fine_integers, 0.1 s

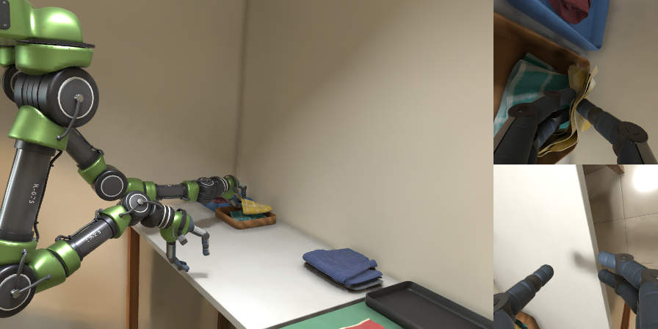R 441 -148 872, 50 0 -87, -85 16 -50, 50, tips 0 -34 146, 12 33 147, -12 33 147. L 861 259 880, 76 28 -59, 60 7 80, 0, tips 0 8 146, 12 -8 148, -12 -7 148. Base. Camera -96 -1167 1376, 55 81 -20, 83 -55 6
44127,-14807,87179,-17558,20558,-4730,5021,0,-3434,14577,1152,3289,14686,-1151,3305,14724,86128,25876,88042,15452,19075,10657,0,0,829,14592,1151,-774,14760,-1151,-697,14752,0,0,0

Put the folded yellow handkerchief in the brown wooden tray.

44125,-14806,87177,-17553,20554,-4732,5033,0,-3440,14572,1151,3342,14661,-1152,3273,14719,85566,25913,87520,15898,19456,10295,0,0,-661,13901,1151,536,14155,-1151,543,14150,10,8,-2
